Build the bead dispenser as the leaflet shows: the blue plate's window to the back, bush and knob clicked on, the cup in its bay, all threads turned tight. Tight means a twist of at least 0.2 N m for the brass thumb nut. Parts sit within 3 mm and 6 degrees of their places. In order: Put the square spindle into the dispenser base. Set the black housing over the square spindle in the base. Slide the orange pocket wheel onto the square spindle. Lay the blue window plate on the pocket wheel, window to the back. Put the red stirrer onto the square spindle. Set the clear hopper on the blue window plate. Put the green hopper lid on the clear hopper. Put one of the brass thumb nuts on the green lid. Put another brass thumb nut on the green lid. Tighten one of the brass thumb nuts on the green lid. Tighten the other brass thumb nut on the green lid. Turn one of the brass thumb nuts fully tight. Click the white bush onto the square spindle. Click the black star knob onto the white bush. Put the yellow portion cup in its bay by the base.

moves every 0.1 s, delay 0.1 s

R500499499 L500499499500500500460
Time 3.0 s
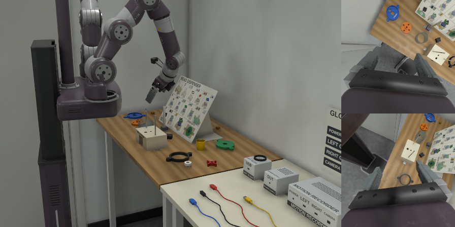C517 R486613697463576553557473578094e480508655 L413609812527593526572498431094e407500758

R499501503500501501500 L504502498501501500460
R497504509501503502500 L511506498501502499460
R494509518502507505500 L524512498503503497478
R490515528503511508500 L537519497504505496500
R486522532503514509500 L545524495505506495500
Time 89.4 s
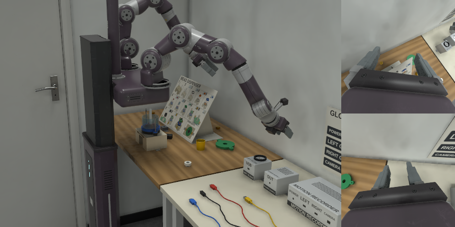C517 R625648669558565549564500424046e550558658 L561607787572567484478500403094e480513782

R478499528498484502500 L459516500499514499500
R475498532497482502500 L453519499499516500500
R473499533497481502500 L450521499499517500500
R473499533497481502500 L450523499500517500500
R473501533497480502500 L451525498499516500500
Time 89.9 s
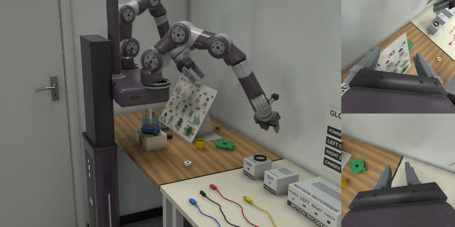C517 R613648685538569561585500447038e551554662 L537617787566566464452500412094e476515790

R473505533497480502500 L452526498499516500500
R473511532497480502500 L451526499499516500500
R473517532497480501500 L451526499499516500500
R473522531496481501500 L451526499500516500500
R473525531496481501500 L453526500500516500500
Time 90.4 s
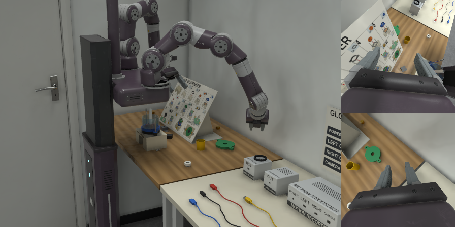C517 R599654703513574566598500481038e553554671 L512631786554564446429500430094e472525805

R474524530497481500500 L455525499500515501500
R474524530497481500500 L462521499500513501500
R474525529496481500500 L469516500500511501500
R475524528496481499500 L479511500500508501500
R476523527497482499500 L487507500
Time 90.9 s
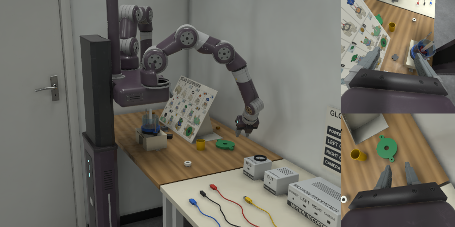C517 R587667718492579561599500513038e556563683 L493641786541563435415501447094e466536818

R479519523497485499500 L493504500501502501500
R483515518498488499500
R489510511499492499500
R493506506499495499500
R496502503
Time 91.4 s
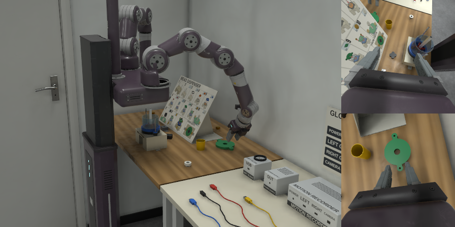C517 R577677730477582553592500539038e557570694 L490643786538564433413500450094e465537819

hold
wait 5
L500499499
hold
L500500499
hold
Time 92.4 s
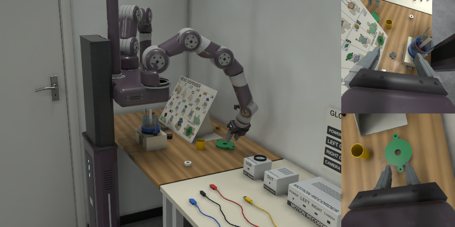C517 R577678730477582552592500540038e556571695 L490643786538564433413500450094e465537819

hold
R499504501 L499499499
R499510503
R499517504
R499521503
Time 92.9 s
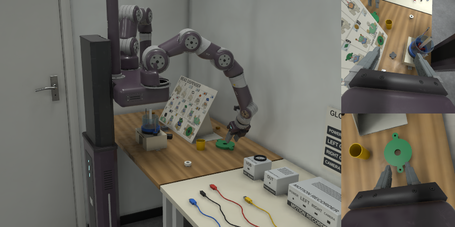C517 R577680731477582552592500540038e557573695 L490643786538564433413500450094e465537819

R499520502
R499516501
R499511500
R499506499
hold
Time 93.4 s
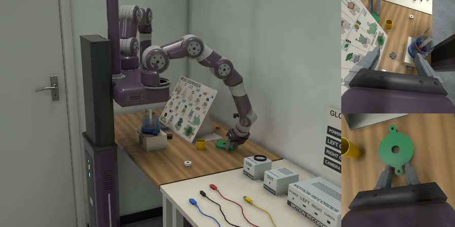C517 R577690732477582552591500540038e557583696 L490643786538564433413500450094e465537819

hold
hold
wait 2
R499499500501500500462
hold
hold
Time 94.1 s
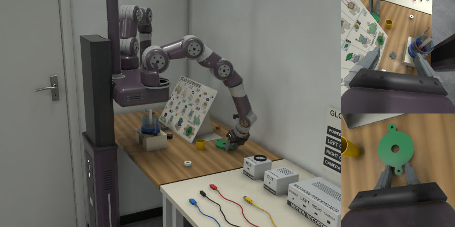C517 R577690732477582553592500540038e556583696 L490643786538564433413500450094e465537819

hold
R499495499
R499488499
R494478497
R486470493500500501500
